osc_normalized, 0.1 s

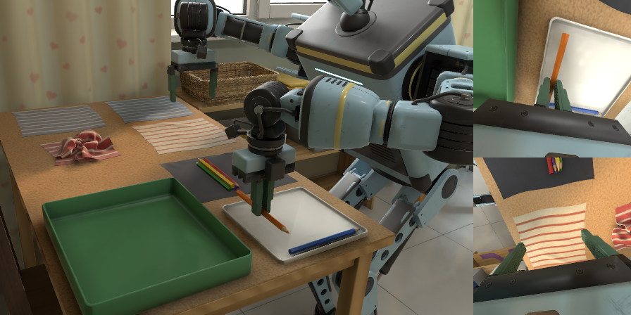R 451 -270 144, 1 0 -100, 100 0 1, 110. L 547 208 58, -1 1 -100, -100 1 1, 10. Base. Camera 1028 847 506, -50 -77 -40, -85 53 5

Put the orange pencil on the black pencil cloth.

[0.000, 0.000, 0.000, 0.000, 0.000, 0.000, -1.00, -0.021, -0.090, 0.023, 0.000, 0.000, 0.000, 0.85, 0.000, 0.000, 0.000]
